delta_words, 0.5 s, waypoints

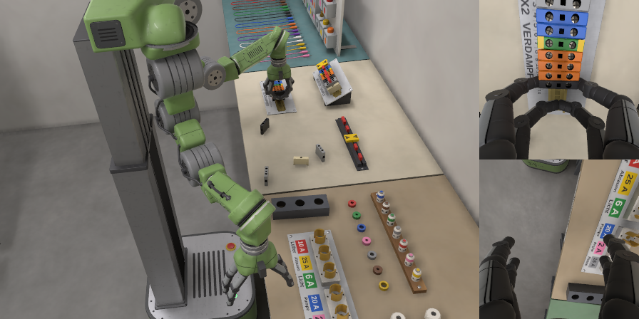R -23 915 612, 0 100 0, 95 0 30, 126, tips 18 -74 147, 18 74 147, -18 74 147, -18 -74 147. L 91 1017 1572, 1 100 2, 99 -2 11, 44, tips 18 29 144, 18 -31 143, -18 -4 138, -18 4 139. Base. Camera 1057, -5 65 76, 100 7 0

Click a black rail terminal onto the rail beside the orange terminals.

R right 2 up 1 away 2 tipaway 0i500500500m500500500r500500500 L up 2 tipaway 0 open 1t500501500i500499501m500499500r500500500 B500500500
